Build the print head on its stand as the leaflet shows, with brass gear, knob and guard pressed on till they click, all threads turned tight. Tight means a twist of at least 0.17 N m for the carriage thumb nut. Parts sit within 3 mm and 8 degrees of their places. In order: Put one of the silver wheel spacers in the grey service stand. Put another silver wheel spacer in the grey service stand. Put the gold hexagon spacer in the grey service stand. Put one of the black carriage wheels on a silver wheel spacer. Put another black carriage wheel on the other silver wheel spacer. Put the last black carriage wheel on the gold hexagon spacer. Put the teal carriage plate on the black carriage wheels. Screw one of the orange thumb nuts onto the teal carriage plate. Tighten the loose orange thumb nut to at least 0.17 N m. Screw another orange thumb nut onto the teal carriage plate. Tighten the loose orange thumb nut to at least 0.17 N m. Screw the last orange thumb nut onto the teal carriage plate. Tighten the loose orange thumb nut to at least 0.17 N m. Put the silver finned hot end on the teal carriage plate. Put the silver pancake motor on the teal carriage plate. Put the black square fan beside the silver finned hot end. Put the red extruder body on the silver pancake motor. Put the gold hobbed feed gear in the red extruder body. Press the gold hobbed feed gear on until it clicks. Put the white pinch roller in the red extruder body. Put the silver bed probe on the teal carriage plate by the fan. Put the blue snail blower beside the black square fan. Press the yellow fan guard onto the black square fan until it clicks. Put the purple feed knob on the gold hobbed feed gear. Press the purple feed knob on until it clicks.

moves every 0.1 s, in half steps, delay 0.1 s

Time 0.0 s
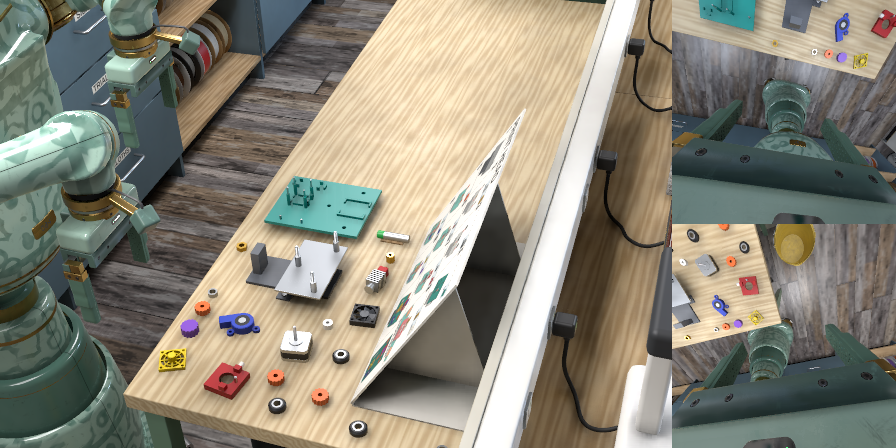C538 R416705482499600500464500407110e352651449 L416700572500600501464501407110e436641641

hold
B501500502
B504499508
R500500500 L500500500 B509498515
R502500500 L502500500 B513496523
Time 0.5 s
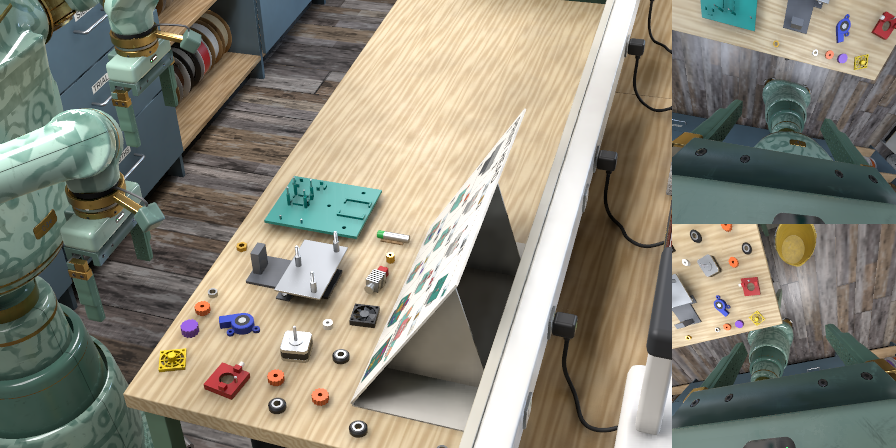C538 R420705483500600500466500406110e357651449 L417699573500600501466501406110e436641642

B517495529
B520495535
B523495539
B525494543
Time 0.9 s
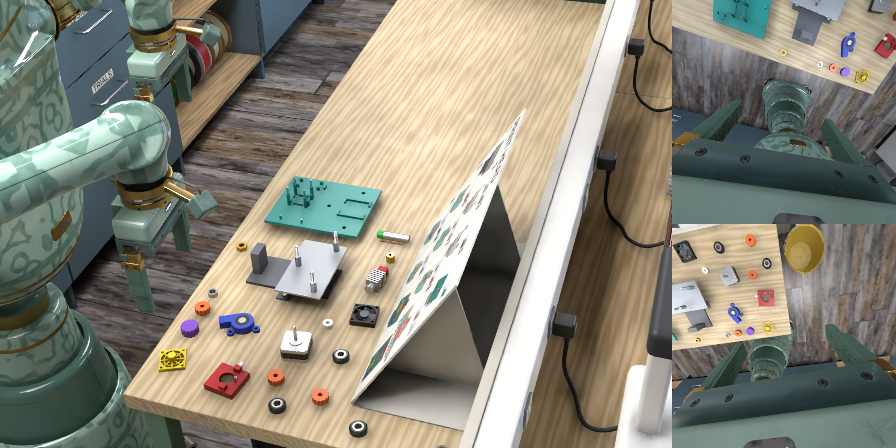C538 R436705488499600500476500403110e377651448 L425700577500600501476501403110e436641648

B526494545
B525494545
B525494543
B524495541
